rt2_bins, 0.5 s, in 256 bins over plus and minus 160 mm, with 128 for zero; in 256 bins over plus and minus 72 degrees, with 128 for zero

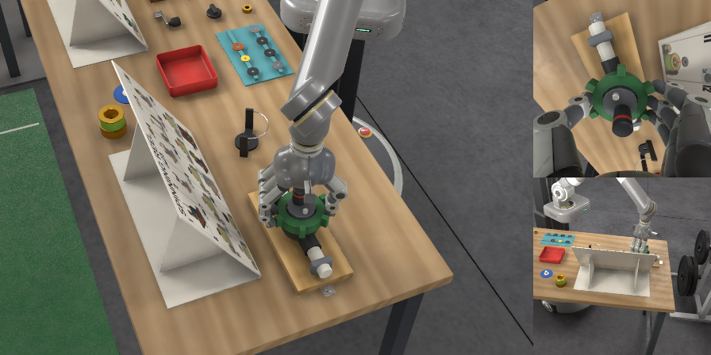R 692 0 96, -1 -1 -100, 15 -99 1, 87, tips 0 -60 176, 30 56 178, 0 51 178, -30 56 178. Camera 1629 30 1272, -65 -7 -76, -14 99 3

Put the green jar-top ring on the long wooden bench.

0 130 129 129 128 127 227 133 128 128 128 128 128 128 128 128 128 128 128 128
